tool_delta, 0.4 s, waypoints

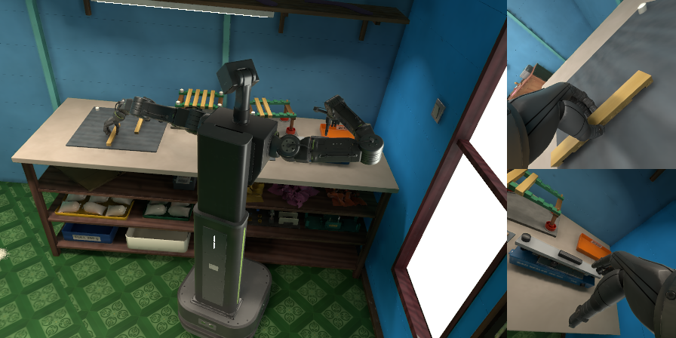R 438 908 1592, 0 100 0, 37 0 93, 81, tips 13 -10 103, 18 89 104, 3 90 105, -11 90 102, -24 88 86. L -687 1156 1813, 1 100 0, 100 -1 -4, 21, tips 13 -19 105, 18 -54 105, 3 -52 106, -11 -51 102, -24 -49 92. Base. Camera 1184, 5 59 80, 100 -8 0

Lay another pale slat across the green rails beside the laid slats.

R500500500 L500501427500500500483t500487497i499504499m500501499r500503500l500499500 B500500500
